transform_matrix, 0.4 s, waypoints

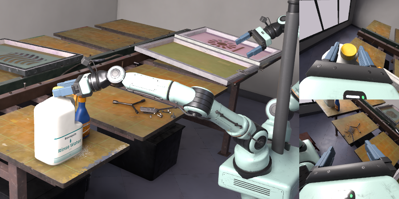R 215 -247 344, 58 60 -55, 81 -48 34, 94. L 557 620 269, 81 49 -32, 51 -86 -1, 59. Camera -521 1709 868, 49 -78 -37, -82 -56 8
right matrix: 0.056 0.811 0.582 0.215 0.640 -0.477 0.603 -0.247 0.767 0.338 -0.546 0.344; gripper: 0.094
left matrix: 0.285 0.511 0.811 0.557 0.156 -0.860 0.487 0.620 0.946 -0.012 -0.324 0.269; gripper: 0.059

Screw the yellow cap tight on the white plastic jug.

left matrix: 0.107 0.862 0.496 0.556 0.168 -0.508 0.845 0.622 0.980 -0.007 -0.199 0.268
